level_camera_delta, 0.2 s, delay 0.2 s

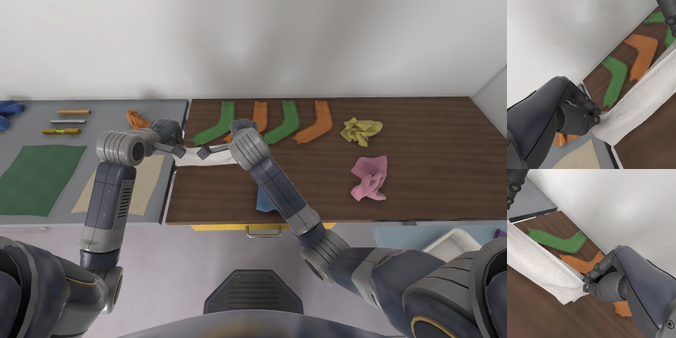R -42 516 422, 1 97 24, -18 -24 95, 0, tips 15 41 125, 21 51 126, 3 47 125, -12 47 121, -27 49 109. L -239 515 422, 0 97 24, -16 23 -96, 0, tips 15 -39 125, 22 -51 126, 5 -49 125, -13 -47 122, -28 -49 109. Base. Head 0 57. Camera 1470, 0 84 54, 100 0 0

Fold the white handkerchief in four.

R500503516501500501500t506542476i498476488m503488493r500500500l500500500 L500503514501500501500t506460477i496525488m500511493r500500500l501500500 B500500500
